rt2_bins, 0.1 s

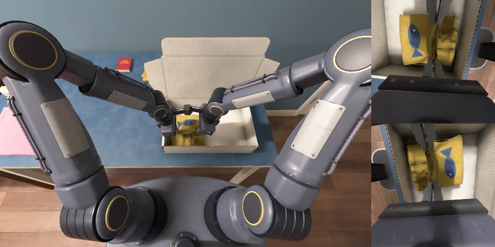R 385 -58 80, 8 23 -97, 100 0 8, 4. L 382 42 72, 8 -23 -97, -100 -1 -8, 5. Base. Head 0 60. Camera 39 0 737, 49 0 -87, 0 -100 0

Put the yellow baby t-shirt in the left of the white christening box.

0 129 128 132 128 129 129 247 129 128 132 128 129 128 238 128 128 128 128 128
